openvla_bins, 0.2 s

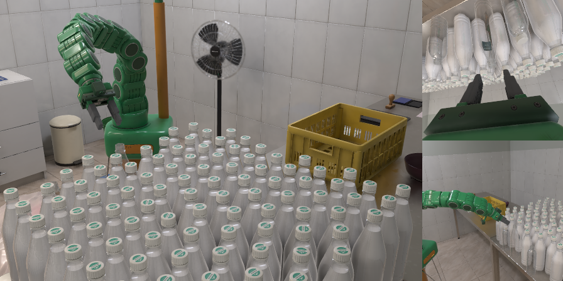R -294 -54 1302, 46 82 -34, 81 -23 54, 47. Camera 1606, 0 -93 -38

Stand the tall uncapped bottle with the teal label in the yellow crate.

140 149 119 127 127 128 119
